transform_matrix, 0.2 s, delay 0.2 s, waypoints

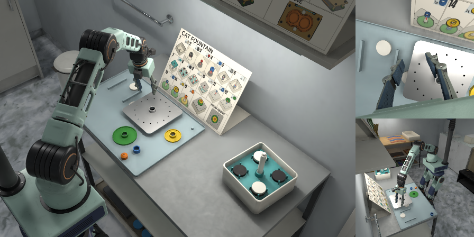R 612 354 77, 19 10 -98, 48 -88 0, 59. Base. Camera -137 -694 1205, 46 52 -72, 74 -67 -1
matrix: 0.858 0.479 0.187 0.612 0.469 -0.878 0.099 0.354 0.211 0.003 -0.977 0.077; gripper: 0.059
base: 0.000 0.000 0.000

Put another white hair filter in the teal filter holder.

matrix: 0.837 0.509 0.200 0.617 0.495 -0.861 0.120 0.442 0.233 -0.001 -0.972 0.066; gripper: 0.058
